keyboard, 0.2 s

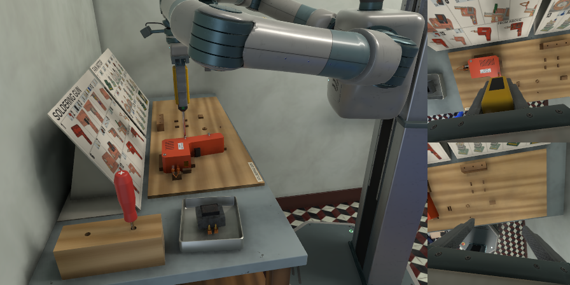R -21 255 1261, 0 100 0, 13 0 99, 128. L -102 286 910, 0 100 1, -15 -1 99, 42. Base. Camera 475, -1 43 90, 100 3 0

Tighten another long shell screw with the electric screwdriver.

R> d1 L> d1 f7 x10
